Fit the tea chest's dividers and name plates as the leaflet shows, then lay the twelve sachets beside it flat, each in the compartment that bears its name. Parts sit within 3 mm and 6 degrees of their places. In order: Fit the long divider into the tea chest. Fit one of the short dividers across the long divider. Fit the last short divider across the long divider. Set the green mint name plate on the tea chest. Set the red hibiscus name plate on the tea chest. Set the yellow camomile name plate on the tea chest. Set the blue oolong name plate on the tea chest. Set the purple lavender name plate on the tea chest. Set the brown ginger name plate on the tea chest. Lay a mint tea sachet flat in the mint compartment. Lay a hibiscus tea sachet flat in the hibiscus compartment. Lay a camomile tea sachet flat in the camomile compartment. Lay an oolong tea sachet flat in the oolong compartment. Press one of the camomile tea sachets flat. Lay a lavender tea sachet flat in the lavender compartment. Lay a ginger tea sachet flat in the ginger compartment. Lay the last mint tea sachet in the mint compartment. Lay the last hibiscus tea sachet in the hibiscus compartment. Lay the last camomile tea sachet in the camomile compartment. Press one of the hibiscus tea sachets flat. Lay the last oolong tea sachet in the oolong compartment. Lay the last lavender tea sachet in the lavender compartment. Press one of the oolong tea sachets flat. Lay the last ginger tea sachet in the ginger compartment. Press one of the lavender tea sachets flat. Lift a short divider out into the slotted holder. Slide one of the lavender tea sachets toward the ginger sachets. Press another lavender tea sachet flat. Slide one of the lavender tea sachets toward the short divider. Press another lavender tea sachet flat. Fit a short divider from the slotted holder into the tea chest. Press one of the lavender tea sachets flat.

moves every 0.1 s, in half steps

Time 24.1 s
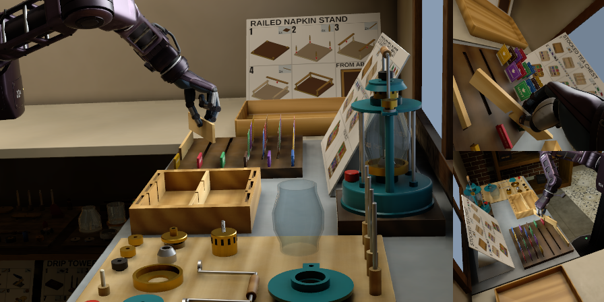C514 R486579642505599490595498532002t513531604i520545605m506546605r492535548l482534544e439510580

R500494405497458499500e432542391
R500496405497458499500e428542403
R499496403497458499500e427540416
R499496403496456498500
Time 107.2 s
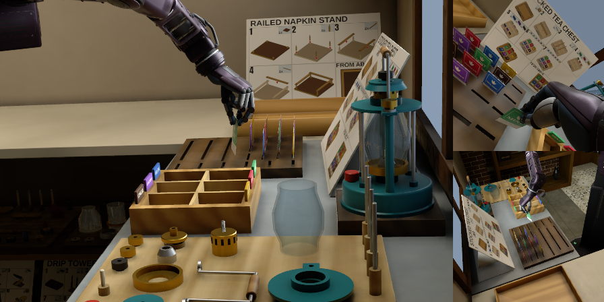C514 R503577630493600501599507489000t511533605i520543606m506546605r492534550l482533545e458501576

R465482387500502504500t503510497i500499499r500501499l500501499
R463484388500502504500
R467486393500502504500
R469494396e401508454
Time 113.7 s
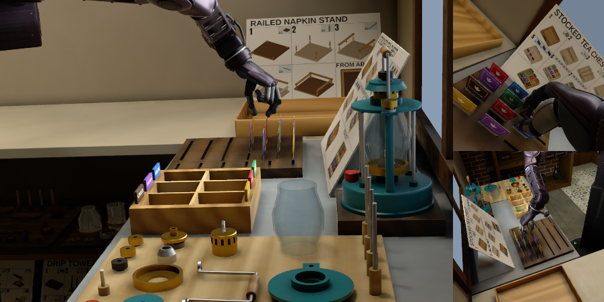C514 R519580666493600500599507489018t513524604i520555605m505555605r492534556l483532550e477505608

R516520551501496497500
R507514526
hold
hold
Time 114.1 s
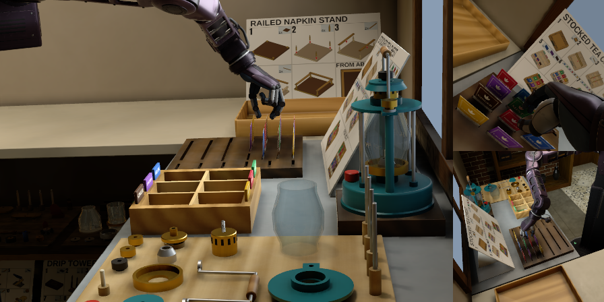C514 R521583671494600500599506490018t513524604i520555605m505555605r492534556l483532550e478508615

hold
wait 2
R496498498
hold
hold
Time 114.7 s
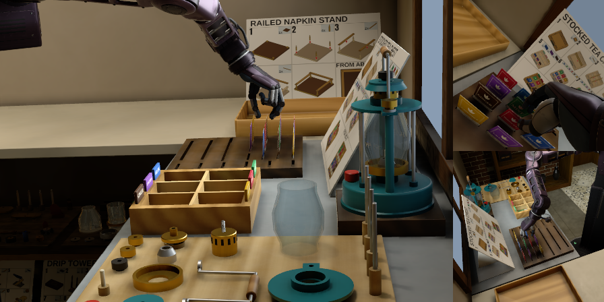C514 R520583670494600500599506490018t513524604i520555605m505555605r492534556l483532550e478508615

hold
hold
R497512502
R496526500501500502500t500505500i500495500m500495500
R496534500e500516512
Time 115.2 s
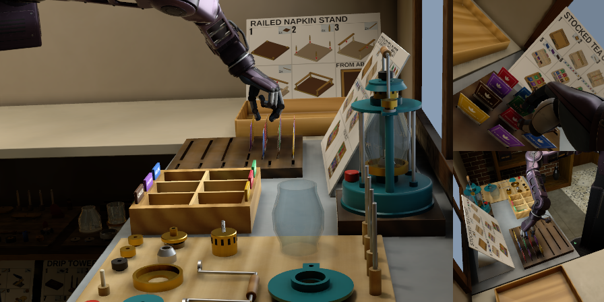C514 R520585670494600500599506490017t513525605i520554605m505554605r492534556l483532550e478509615

R498532501t500505500i500494500m500495500e500514512
R498520501t500505500i500494500m500495500e501508509
Rt500504500i500494500m500495500
Rt500505500i500494500m500495500
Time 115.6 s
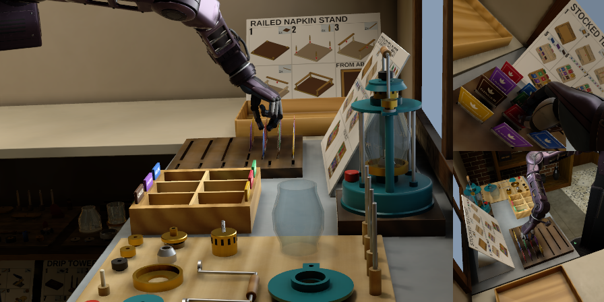C514 R520589670493600500599507490004t513531605i520546606m505547606r492534556l483532550e478510617

Rt500505500i500495500m500494500
Rt500502499i499498499m500499499
R497496502t501507497i499496498m499498498r500500498l500501499
R498484501t501509496i499497498l500500498
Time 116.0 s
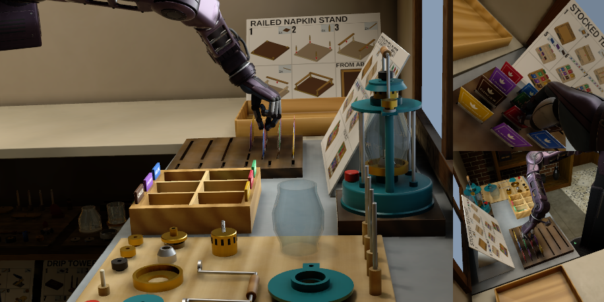C514 R520589670493600500599507490000t513531605i520543606m505544605r492534555l482532550e478510617

R498466501t501512497i500496499m500496499r500500497
R496446498t501511497i499497499l500500498
R494432490t501510497r500500498l501500498
R488420470
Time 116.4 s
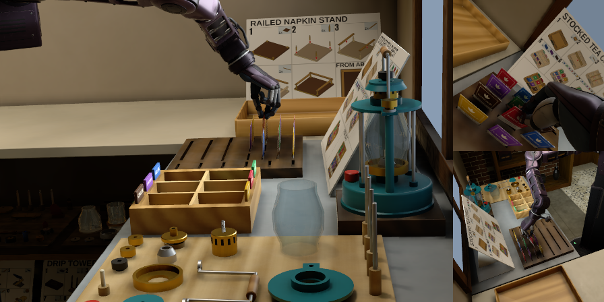C514 R520581670494600501599506490000t512532605i520543606m506544606r492534552l482533548e478506613

R480418446m499495498r500500498l500500498e482452428
R471434419501500502500
R464456400r499500498l500500498
R462480389499502503500
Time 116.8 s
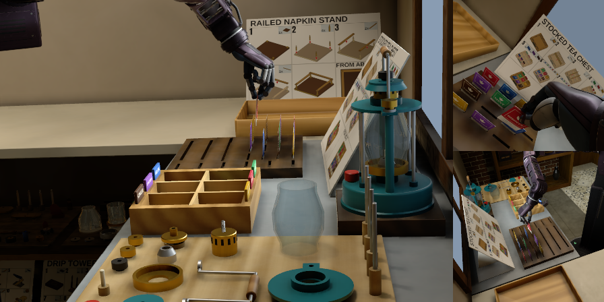C514 R516568656493600501599507490000t512531605i520542606m505544606r492534550l482533546e473499597

R461494385499502503500
R461506385i500497499m500496498r500501499l500501499
R461508385
R460510386499500503500
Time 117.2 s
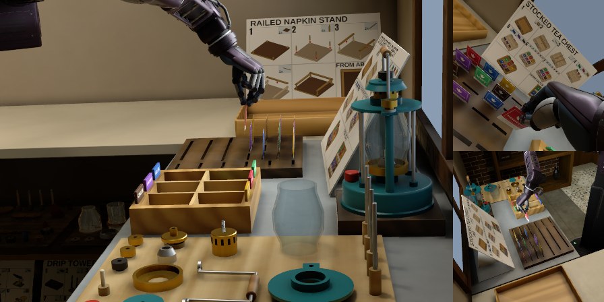C514 R510568637492600501599508490000t512531605i520542606m505544606r492534549l482533544e460500578

R461508387
R462508386499502503500
R462508386499502503500
R462510386
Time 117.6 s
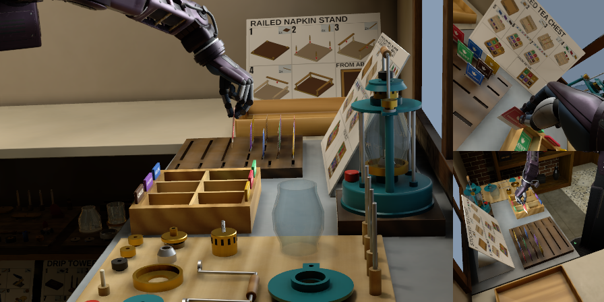C514 R502570612490600502599510489000t512531605i520542606m506544606r492535549l482534544e443501564

R463510388499502503500e401504454
R465510390
R463510395
R467514400
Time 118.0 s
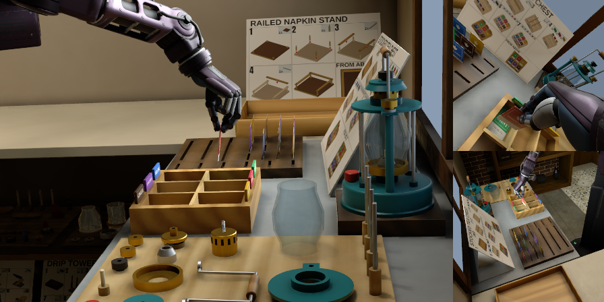C514 R496572594489599502599511488000t512531605i520542606m506544606r492535549l482534544e425501556

R469518408499500503500
R478522429
R485524450t502510497i499498499m499495497r500501499l500501500
R493516478
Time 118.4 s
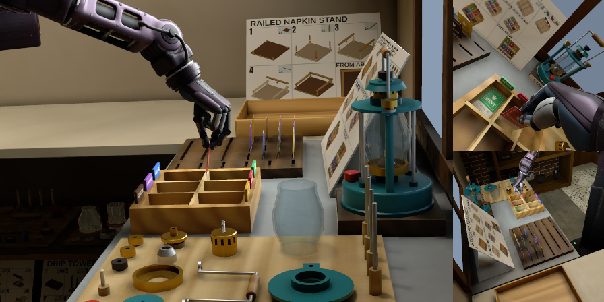C514 R490576576488599502599512488000t512531605i520542606m505544605r492535549l482534544e417499554

hold
R499500503
R499500503
hold
R502500503498506501500
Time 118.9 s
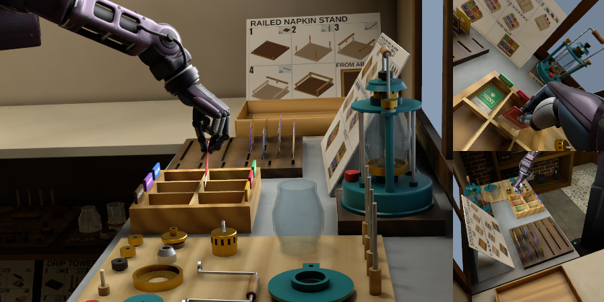C514 R490577575488599502599512488000t512531605i520542605m505543605r492536548l482535544e417499554

R506498506496514505500
R507504507497514507500
R504518507e517510504
R500534504
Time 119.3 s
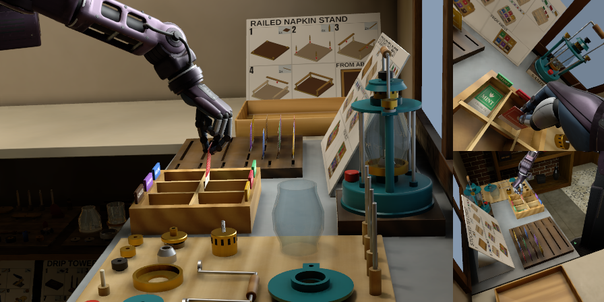C514 R491578576485599501597515481000t512531605i520542605m505543605r492536548l482535544e420500555

R499542503498498501500
R498544501498496501500
R498538501
R498528501
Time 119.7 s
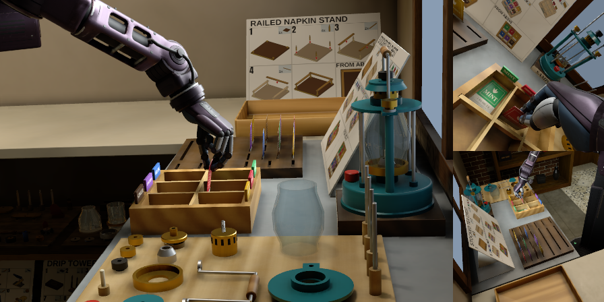C514 R491585576485599500597515482000t512531605i520542605m505543605r492536548l482535544e423502556

hold
hold
R499498503
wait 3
R500500504
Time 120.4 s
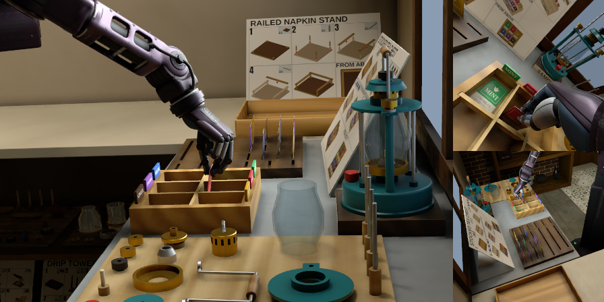C514 R491588576485599500597515483000t512531605i520542605m505543605r492536548l482535544e424502556

R503500505
hold
hold
hold
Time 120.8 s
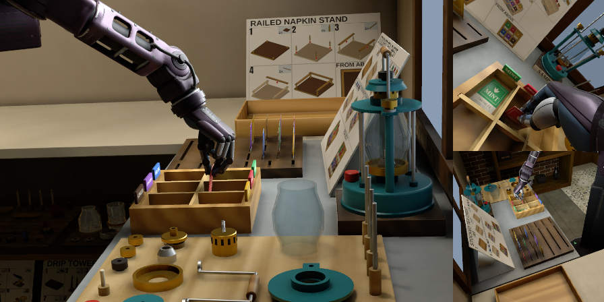C514 R491588576485599500597515483000t512531605i520542605m505543605r492536548l482535544e425502556

R497500502
R496500500500498500500
R496502500
R498502501
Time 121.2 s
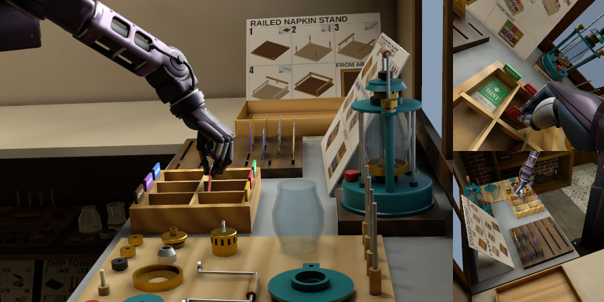C514 R491588576485599500597515483000t512531605i520542605m505543605r492536548l482535544e424502556

hold
Rt502509497i500499499m500497498
R501500502t501503499i500499500m500499499
Rt500499500i500501500m500501500
Rt500497500i500504501m500503500
Rt500495500i500506501m500505500
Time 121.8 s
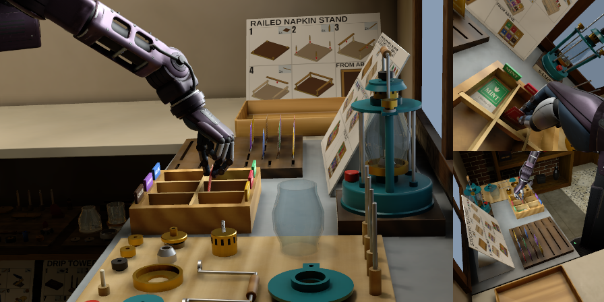C514 R491588576485599500597515483002t512529605i520542606m505545605r492536548l482535544e425502556

Rt500491499i501515500m500510500r500498502l500499502
R499500503t500494499i500514500r500498503l500499503
Rt500498499i500506498r500499505
Rt500501500i500503499r500500504l500500503
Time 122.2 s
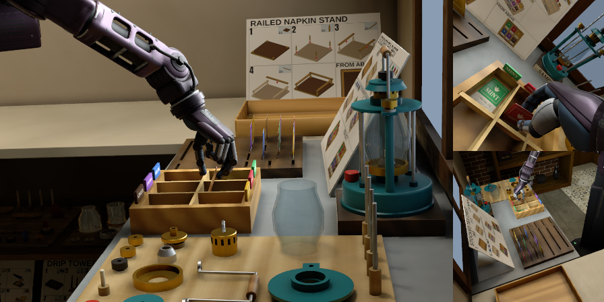C514 R491589576485599500597515483019t512522604i520554606m505554605r492534551l482534547e425502556

Rr500500503
hold
R501496502r500500502l500500501
R501490502l501499502
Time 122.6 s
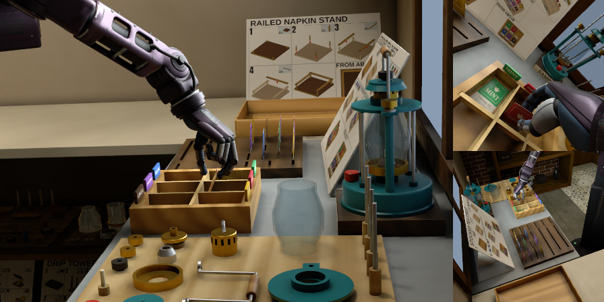C514 R491588576485599500597515484019t512523604i520555605m505555605r492534554l481534549e425502556

R499474503
R501460509
R507458541
R515464578501498497500
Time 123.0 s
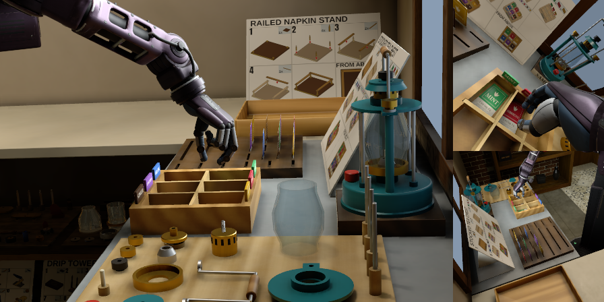C514 R492582580485599500597515483019t512524604i520555605m505555605r492534556l482533550e423501556

R523478609
R525488620501498497500
R525494624501498497500
R525496624501498497500
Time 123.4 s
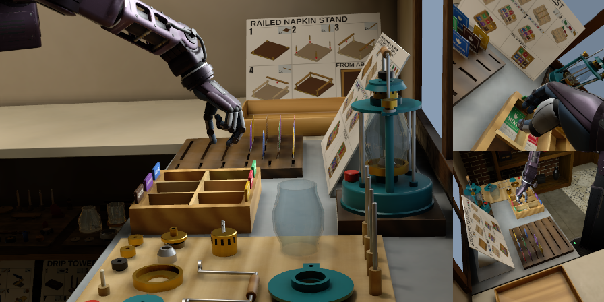C514 R496579601487599500598513485019t512524604i520555605m505555605r492534556l482533550e435502560

R525498624501498497500
R524498625501498497500
R522498624500498496500
R522498624
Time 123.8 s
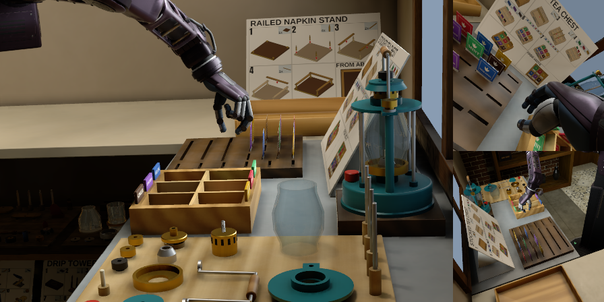C514 R501579625489599500598511486019t512524604i520555605m505555605r492534556l482533550e453502572

R524500622501498497500e587496587
R524498622501498497500
R524496622501496494500
R521498622
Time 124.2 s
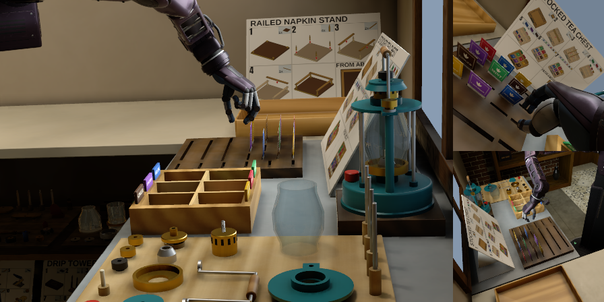C514 R505579645491600500599509487019t512524604i520555605m505555605r492534556l482533550e468502589

R521498622e555498607
R522498624501498497500e548500614
R523498621e538502614
R521500617500498496500e527510609
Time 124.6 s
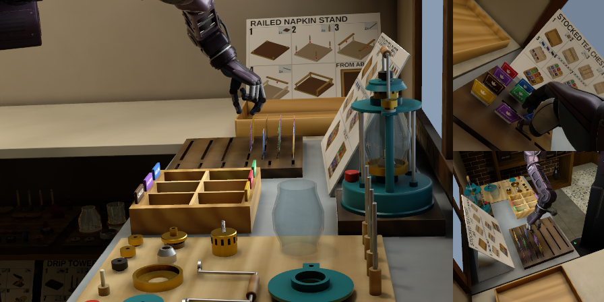C514 R510579671492600500599508489019t512524604i520555605m505555605r492534556l482533550e478502611

R520504608500498496500e518510602
R518508598
R514514577502498496500
R509518554
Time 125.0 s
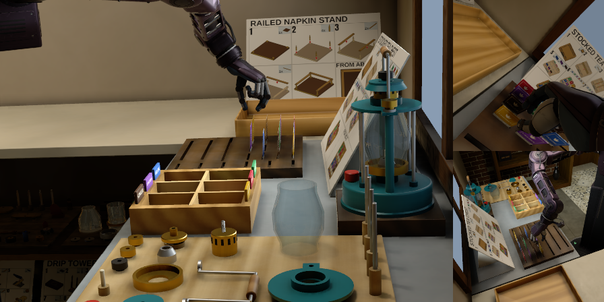C514 R514581688494600500599506490019t512524604i520555605m505555605r492534556l482533550e480505629

R503514527
hold
hold
hold
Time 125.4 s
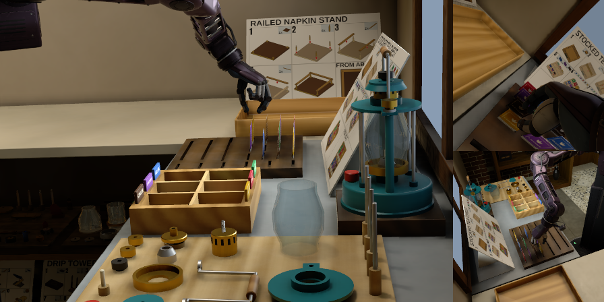C514 R514583690495600501599505490019t512524604i520555605m505555605r492534556l482533550e480507632

hold
hold
R496498500
R494498499
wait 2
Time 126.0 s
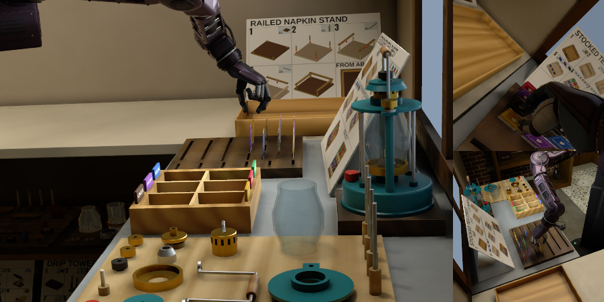C514 R514583690495600501599505490019t512524604i520555605m505555605r492534556l482533550e480507632

hold
R498512501
R500526500499500503500t500505500i500495500m500496500
R500534500
